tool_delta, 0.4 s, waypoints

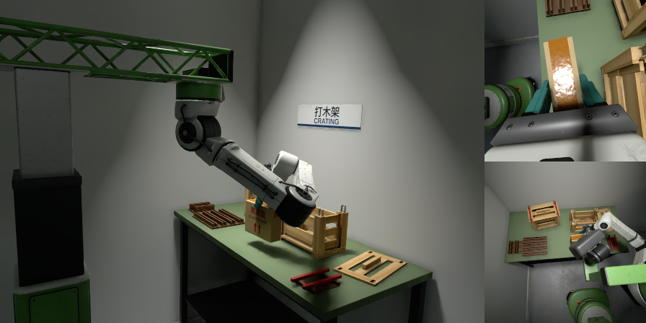R 98 368 1392, -31 85 42, 80 0 59, 54. Base. Camera 1355, 0 14 99, 100 -3 0

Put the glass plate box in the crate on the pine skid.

R548559375498500502492
